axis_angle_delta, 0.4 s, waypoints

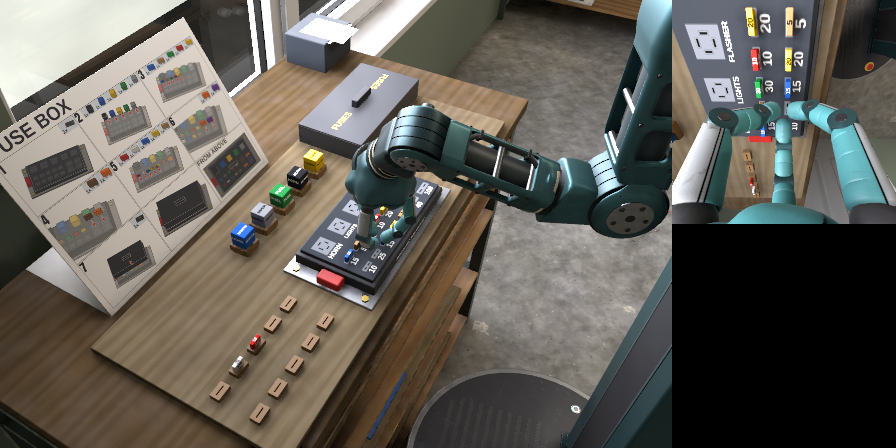R 362 13 79, 1 0 -100, -77 63 -1, 9, tips 0 -13 151, 11 7 151, -11 6 151. Base. Camera 192 638 756, 25 -66 -71, -94 -35 -1

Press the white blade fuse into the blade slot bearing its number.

position: 6.8 14.4 0.7; rotation: 0.18 0.98 0.00 0.7; gripper: 1.5; thumb: 0.0 -0.2 0.1; index: 0.2 0.1 0.1; middle: -0.2 0.1 0.1
base: 0.0 0.0 0.0
